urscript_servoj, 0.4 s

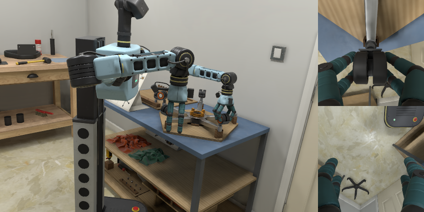R joints 57 105 -41 126 106 -98 -64, 324 -402 1059, 0 0 -100, 0 100 0, 112, tips 19 -66 131, 19 66 131, -19 66 131, -19 -66 131. L joints 77 22 -79 61 -101 87 64, 592 137 900, 1 -6 -100, 90 44 -2, 43, tips 18 28 130, 19 -31 131, -19 -30 131, -19 29 131. Torso joints 695. Base. Camera 317 -1283 1398, -6 95 -31, 99 8 7
servoj([0.9896, 1.8314, -0.7215, 2.1964, 1.8539, -1.7119, -1.1242]) # right
rq_move(0) # right
set_thumb([0.019, -0.066, 0.131]) # right
set_index([0.019, 0.066, 0.131]) # right
set_middle([-0.019, 0.066, 0.131]) # right
set_ring([-0.019, -0.066, 0.131]) # right
servoj([1.3451, 0.3858, -1.3709, 1.0594, -1.7685, 1.5208, 1.1110]) # left
rq_move(156) # left
set_thumb([0.018, 0.028, 0.130]) # left
set_index([0.019, -0.031, 0.131]) # left
set_middle([-0.019, -0.030, 0.131]) # left
set_ring([-0.019, 0.029, 0.131]) # left
set_torso([0.695])
set_base([0.000, 0.000, 0.0000])

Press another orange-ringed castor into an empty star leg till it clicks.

servoj([0.9877, 1.8281, -0.7218, 2.1944, 1.8513, -1.7120, -1.1236]) # right
servoj([1.3652, 0.3853, -1.3647, 1.0598, -1.7600, 1.5458, 1.1113]) # left
rq_move(100) # left
set_thumb([0.018, 0.043, 0.131]) # left
set_index([0.019, -0.045, 0.131]) # left
set_middle([-0.019, -0.044, 0.131]) # left
set_ring([-0.019, 0.043, 0.131]) # left
